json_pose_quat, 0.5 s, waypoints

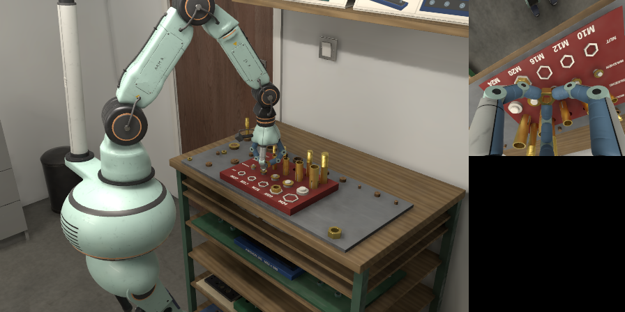R 393 -162 930, 2 0 -100, 84 54 1, 19, tips 0 -18 132, 15 9 132, -15 8 132. Base. Camera -628 -1214 1681, 58 69 -44, 76 -65 -3
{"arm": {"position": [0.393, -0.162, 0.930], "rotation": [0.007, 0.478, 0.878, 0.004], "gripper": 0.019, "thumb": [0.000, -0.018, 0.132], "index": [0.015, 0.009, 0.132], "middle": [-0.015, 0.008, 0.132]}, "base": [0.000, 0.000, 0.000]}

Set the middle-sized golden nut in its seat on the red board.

{"arm": {"position": [0.380, -0.161, 0.875], "rotation": [0.005, 0.499, 0.867, 0.000], "gripper": 0.004, "thumb": [0.000, -0.014, 0.130], "index": [0.009, 0.005, 0.128], "middle": [-0.009, 0.005, 0.128]}}
